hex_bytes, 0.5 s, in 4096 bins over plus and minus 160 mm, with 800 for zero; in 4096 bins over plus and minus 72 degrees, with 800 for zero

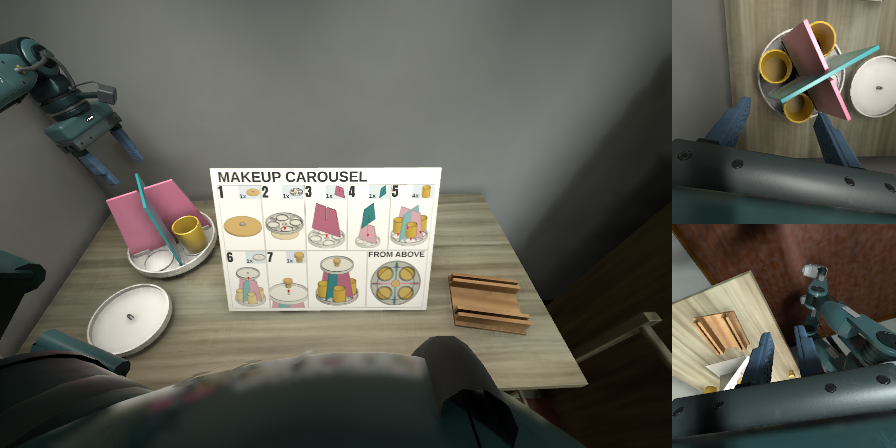R 450 346 71, -25 97 1, -8 0 -100, 25. L -449 376 501, 26 96 -5, -17 0 -99, 74. Base. Head 19 48. Camera 587, 0 74 67, 100 0 0

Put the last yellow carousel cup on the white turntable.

800800800800800800C54D1E61473381880778454C800800800800800
